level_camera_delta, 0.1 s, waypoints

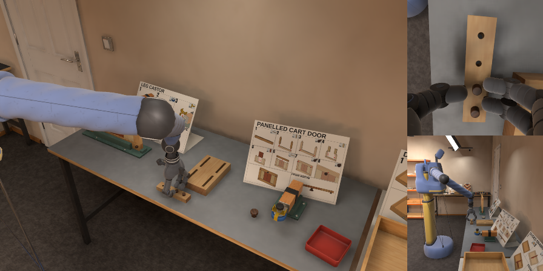R -140 1069 1189, 2 100 4, 54 -5 84, 20, tips 0 -22 159, 15 20 160, -15 20 160. Base. Camera 1101, -1 54 84, 100 2 0

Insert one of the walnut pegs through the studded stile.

R500504500499500500501t500500500i500500500m500500500 B500500500
